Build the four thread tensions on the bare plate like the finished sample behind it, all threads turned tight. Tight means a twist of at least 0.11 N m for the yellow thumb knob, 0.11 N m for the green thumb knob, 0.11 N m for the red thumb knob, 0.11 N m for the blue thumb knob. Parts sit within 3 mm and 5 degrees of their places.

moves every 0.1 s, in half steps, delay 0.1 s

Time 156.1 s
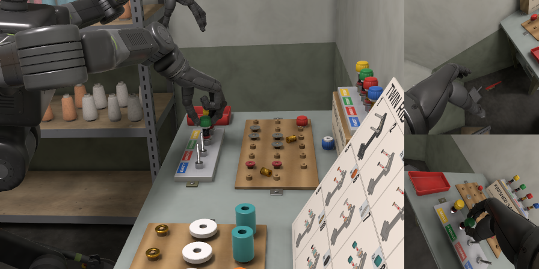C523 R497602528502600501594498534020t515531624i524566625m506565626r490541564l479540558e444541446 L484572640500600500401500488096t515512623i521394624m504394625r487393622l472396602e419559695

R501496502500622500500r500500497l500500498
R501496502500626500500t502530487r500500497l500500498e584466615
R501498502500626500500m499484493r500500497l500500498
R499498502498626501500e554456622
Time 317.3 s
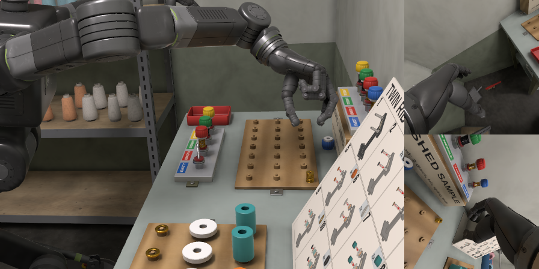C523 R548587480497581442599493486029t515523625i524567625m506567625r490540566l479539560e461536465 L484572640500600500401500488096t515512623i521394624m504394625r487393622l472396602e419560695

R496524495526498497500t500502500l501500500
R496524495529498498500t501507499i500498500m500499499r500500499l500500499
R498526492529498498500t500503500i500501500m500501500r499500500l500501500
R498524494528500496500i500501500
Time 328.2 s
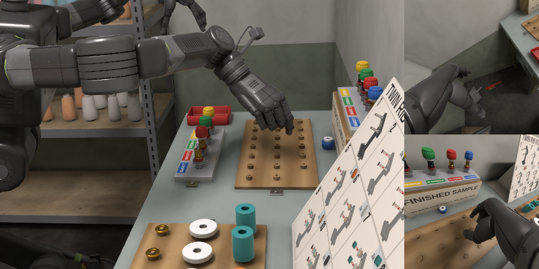C523 R541604512535591520550499414021t515521624i516571625m506544574r490540566l479539560e462549463 L484572640500600500401500488096t515512623i521394624m504394625r487393622l472396602e419560695

R594534529508550477500
R576526524505536482500t500499501
R559522516502524487500
R538514510502514491500i499500500
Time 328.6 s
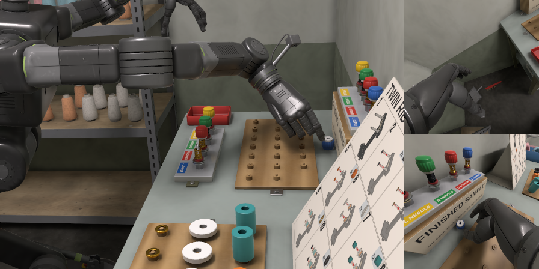C523 R560610517553584510518500402021t515521624i516572625m506543574r490540566l479539560e474555484 L484573640500600500401500488096t515512623i521394624m504394625r487393622l472396602e419560695

R520506505501508496500
R507500502
hold
hold
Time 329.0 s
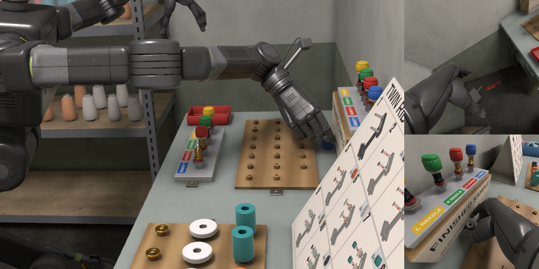C523 R566612519557582507511500401021t515522625i515572625m506543574r490540566l479539560e476558491 L484572640500600500401500488096t515512623i521394624m504394625r487393622l472396602e419560695

hold
hold
hold
R499498496
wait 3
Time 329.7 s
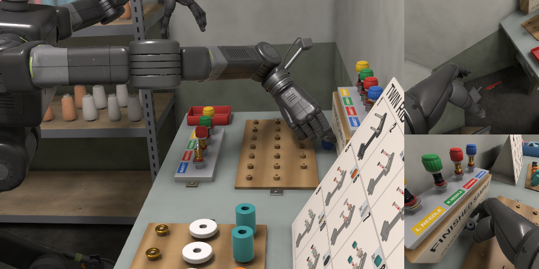C523 R566612519557582507511500401021t515522625i515572625m506543574r490540566l479539560e476558491 L484573640500600500401500488096t515512623i521394624m504394625r487393622l472396602e419560695

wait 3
R496504499
R496512499
R496518499
R496520499
R496514499
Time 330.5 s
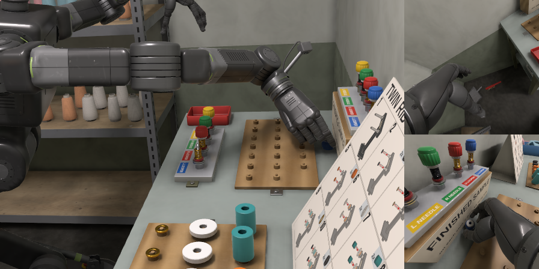C523 R566615519557582507511500401021t515522625i515572625m506543574r490540566l479539560e476559491 L484573640500600500401500488096t515512623i521394624m504394625r487393622l472396602e419560695

R498508499
hold
hold
hold
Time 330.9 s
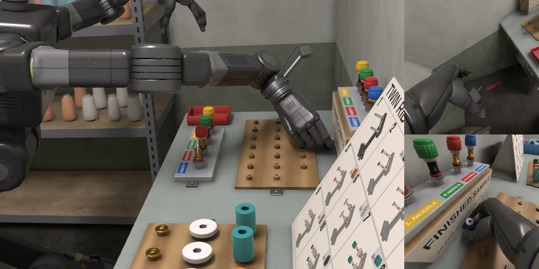C523 R565617519557582507511500401021t515522625i515572625m506543574r490540566l479539560e476561492 L484572640500600500401500488096t515512623i521394624m504394625r487393622l472396602e419560695

Rt500504500i500498500
Rt500510500i500492500
R498498499t500506499
Rt500506499i501494499m500500499r500500499l500500499
Rt500509497i501491497m500500497r500500497l500500497
Rt501512497i502490497
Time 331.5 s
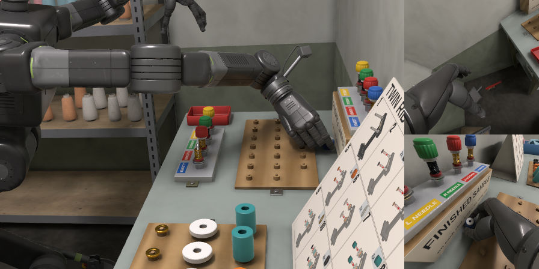C523 R565617519557582507511500401013t515527624i515567626m506543574r490540566l479539560e476561492 L484572640500600500401500488096t515512623i521394624m504394625r487393622l472396602e419560695

Rm500500497r500500497
R499490498m500500497r500500497l501501497
R499480498m500500497r500500497
R498464499m500500497r500500497
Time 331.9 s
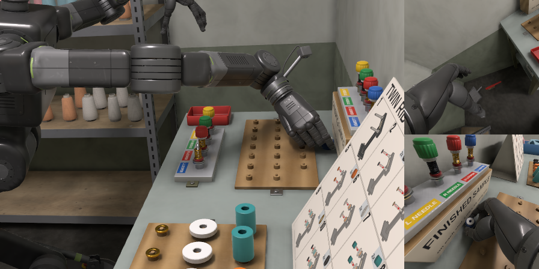C523 R565617519557582507511500401011t515529624i516566625m506543570r490540563l479539556e476560492 L484573640500600500401500488096t515512623i521394624m504394625r487393622l472396602e419560695

R498454499m500500497r500500497l500500498
R498438499
R496426495499498502500m500500497r500501497l500500498
R489424478495484520500
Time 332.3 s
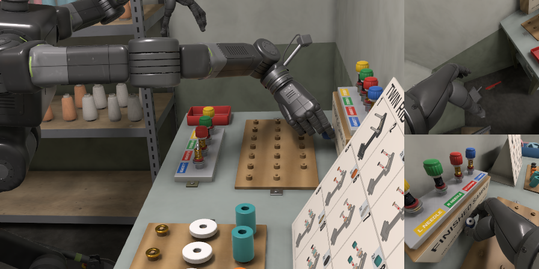C523 R565609519557582507511500401011t515529624i516566625m506544567r491540559l479540553e476556491 L484572640500600500401500488096t515512623i521394624m504394625r487393622l472396602e419560695

R483438457493466540500
R478460438484448559500m500501498r499501499l500501499
R476482432473436572500
R475500434462430576500
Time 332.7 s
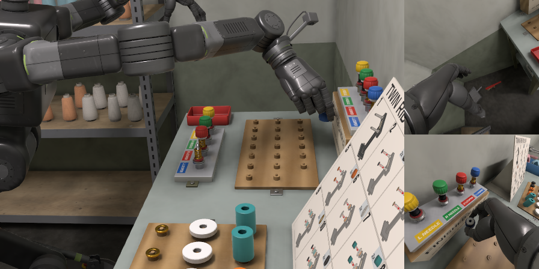C523 R562597512536593511530499405011t515529624i516566625m506544564r490541557l479540552e473548484 L484572640500600500401500488096t515512623i521394624m504394625r487393622l472396602e419560695

R474506441453428574500t502510498m500501499r500501499l500501499
R472512448442428567500
R471512450436428560500
R468518449429428550500
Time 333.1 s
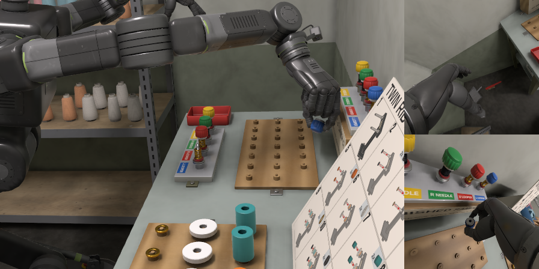C523 R556599500487598486570499429012t516529624i516566625m506545563r490542556l478542551e474546486 L484573640500600500401500488096t515512623i521394624m504394625r487393622l472396602e419560695

R463524446425430543500
R461540445426434532500
R463548451434444523500
R473552466456462513500
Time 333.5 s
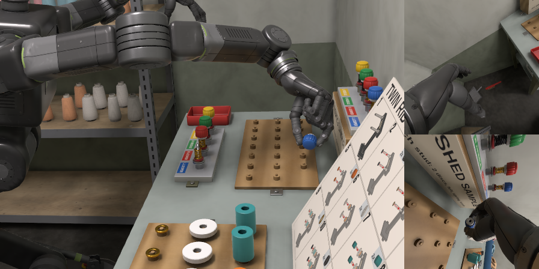C523 R549603488479573435595499469012t516529624i516566625m506545562r490542556l478542551e473545483 L484572640500600500401500488096t515512623i521394624m504394625r487393622l472396602e419560695

R487546485478482504500
R497532497
R500516500
R498504501
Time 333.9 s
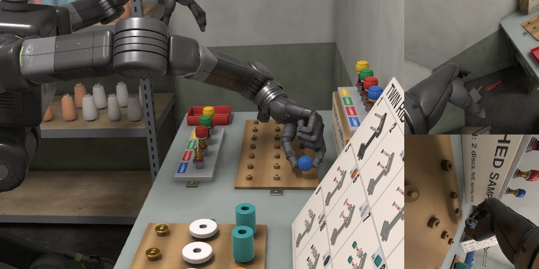C523 R546611483489557419599500486012t516529624i516566625m506545562r490542556l478542551e472548480 L484572640500600500401500488096t515512623i521394624m504394625r487393622l472396602e419560695

hold
hold
hold
R498506499
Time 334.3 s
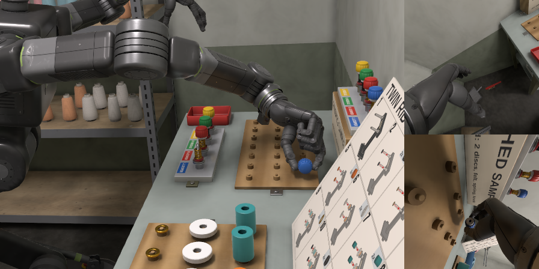C523 R546612483488557419599500486012t516529624i516566625m506545562r490542556l478542551e472548480 L484572640500600500401500488096t515512623i521394624m504394625r487393622l472396602e419560695

R498512499
R498516499
R498514501
R498512501
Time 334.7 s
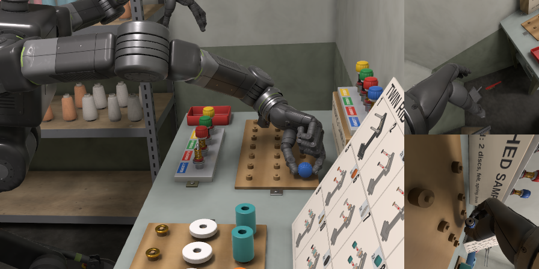C523 R546615483488557419599500486012t516529624i516566625m506545562r490542556l478542551e472549481 L484572640500600500401500488096t515512623i521394624m504394625r487393622l472396602e419560695

R498506501
R498502499
hold
hold
Rt501505499i500495499
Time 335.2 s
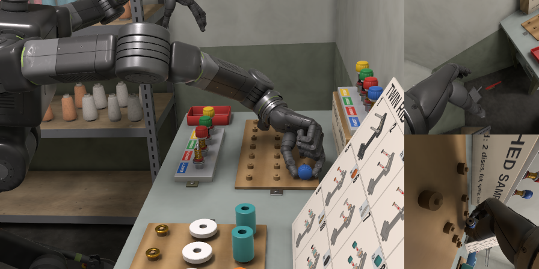C523 R546616483489557419599500486012t515529624i516566625m506545562r490542556l478542551e473550481 L484572640500600500401500488096t515512623i521394624m504394625r487393622l472396602e419560695

Rt501500500i501500500
Rt500499500i500501500
Rt500498500i500502500
Rt500497500i500502500
Rt500497500i500503500
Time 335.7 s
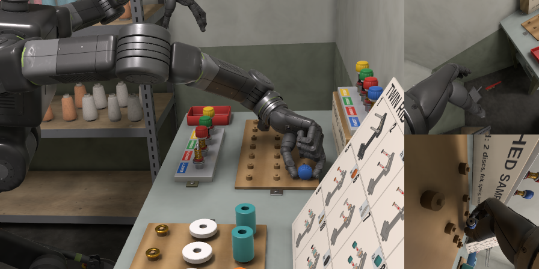C523 R546616483488557419599500486014t515527624i516568625m506545562r490542556l478542551e473551481 L484573640500600500401500488096t515512623i521394624m504394625r487393622l472396602e419560695

Rt500493500i500505500m500499504r500500503l500499503
Rm500498507r500499503
Ri499503500m500499508r500498507l501498506
Rm500499507l500499503
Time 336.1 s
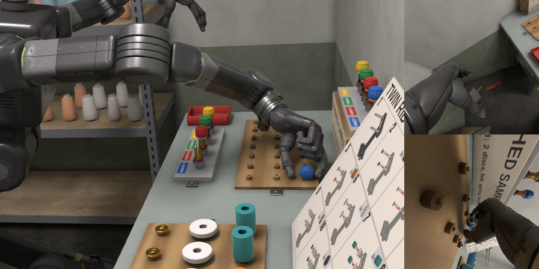C523 R546616483488557419599500486022t515521624i516573625m506544567r490541559l478541553e473551481 L484572640500600500401500488096t515512623i521394624m504394625r487393622l472396602e419560695

Rm500500505l500500503
Rr500500502l500500502
Rr500500502
Rm500500501r500500502
Rr500500502l500500501
hold
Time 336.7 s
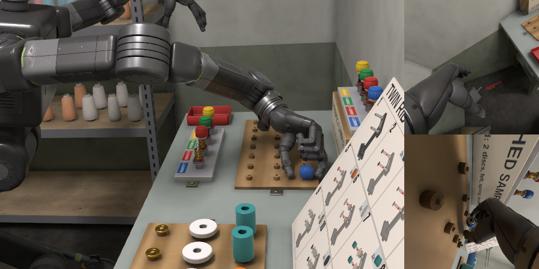C523 R546616483488557419599500486024t515520624i515574625m506543574r490540565l478540558e473551481 L484572640500600500401500488096t515512623i521394624m504394625r487393622l472396602e419560695

R498488501
R498478499l501499501
R499466498
R498464499
R498470501
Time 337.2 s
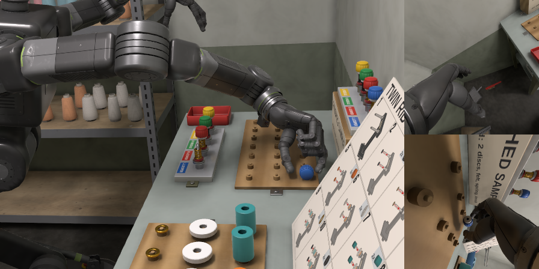C523 R546613483489557419599500486024t515520624i515574625m506543574r490540566l479539559e472549480 L484572640500600500401500488096t515512623i521394624m504394625r487393622l472396602e419560695

R498482499
hold
hold
hold
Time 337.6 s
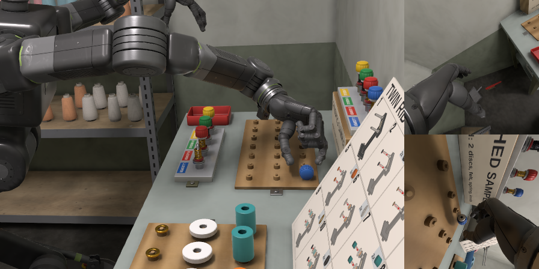C523 R546609483488557419599500486024t515520624i515574625m506543574r490540566l479539559e472547480 L484572640500600500401500488096t515512623i521394624m504394625r487393622l472396602e419560695

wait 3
R500488500t500502500i500499500
R499480498506500500500t500506499i500495499m500500499r500500499l500500499
R500482494532500495500t500501500i500499500m500501500r499500500l500500501
R499492488564500490500t500505499i500496499m500500499r500500499l500500499
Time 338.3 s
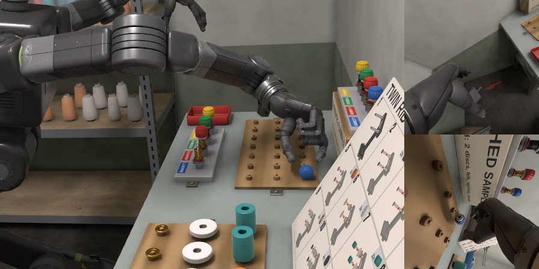C523 R546607483488559420599500486019t515523624i515572625m506543573r490540566l479539559e471546479 L484573640500600500401500488096t515512623i521394624m504394625r487393622l472396602e419560695

R499498482590500486500t500498501i500501501m500500501r500500501l500500501
R498498480604500486500t500502500i500498500r500501500l501500500
R498498480612500484500t500497501i500501501l500500501
R497500482612502484500
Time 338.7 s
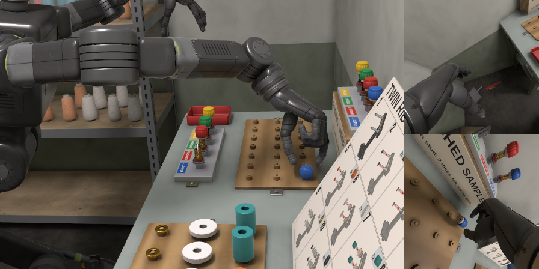C523 R547609482495594467599501486019t515524624i515571625m506543574r490540566l479539560e461546461 L484572640500600500401500488096t515512623i521394624m504394625r487393622l472396602e419560695

R497502482610502483500t500498500
R497506482606502484500
R499508484597502484500
R500510485589502484500r500499500e461578474
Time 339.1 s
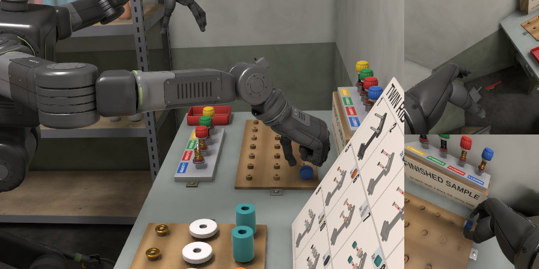C523 R547610481504593536599501485021t515522624i515572626m506543574r490541566l478539560e446556445 L484572640500600500401500488096t515512623i521394624m504394625r487393622l472396602e419560695

R500508487571502487500e473574487
R499506490541502492500
R499498498
hold
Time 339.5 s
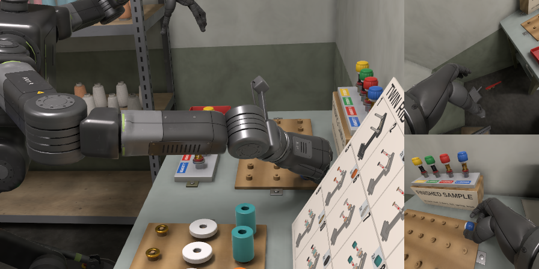C523 R547610480511571569599500484021t515522624i515572626m506543574r490540566l478539560e441568442 L484572640500600500401500488096t515512623i521394624m504394625r487393622l472396602e419560695

hold
hold
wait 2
R497498505
hold
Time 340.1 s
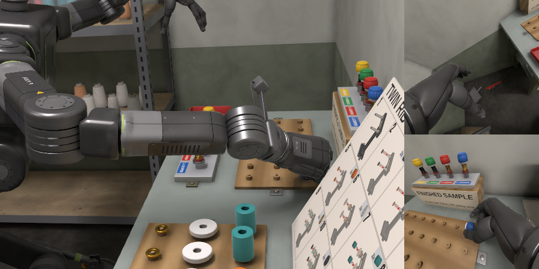C523 R547610480511571570599500484021t515522624i515572626m506543574r490540566l478539560e440568442 L484572640500600500401500488096t515512623i521394624m504394625r487393622l472396602e419560695

R497498503
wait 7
R498496501
hold
hold
R498502501
R498510501502502499500
R499516502
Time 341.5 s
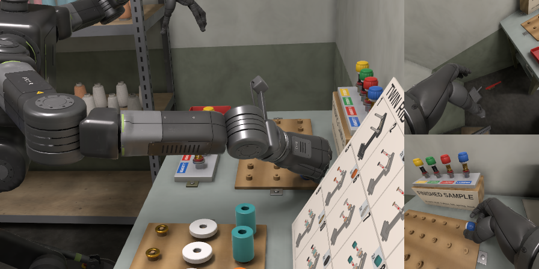C523 R547610481511571570599500484021t515522624i515572626m506543574r490540566l478539560e440568442 L484572640500600500401500488096t515512623i521394624m504394625r487393622l472396602e419560695

R499518502500502500500
R499512502
R498508501
hold
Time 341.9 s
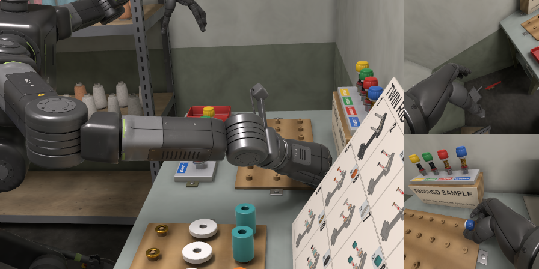C523 R547614481512571570599500483021t515522624i515572626m506543574r490540566l478539560e440570442 L484572640500600500401500488096t515512623i521394624m504394625r487393622l472396602e419560695

hold
hold
Rt500505500i500494500
Rt500511500i500488500
Rt500504499i500496499l500500499
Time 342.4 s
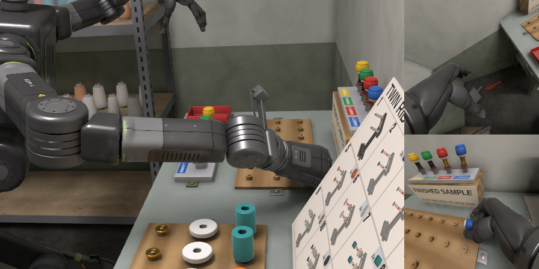C523 R547615481512571570599500483020t515522624i515571626m506543574r490540566l478539560e441570442 L484572640500600500401500488096t515512623i521394624m504394625r487393622l472396602e419560695

Rt501508498i501492498m500500498r500501498l501500498
Rt501511497i502489496m500500497r500500497l501500497
Rr500500497
R498494501m500500497r500500497l501500497
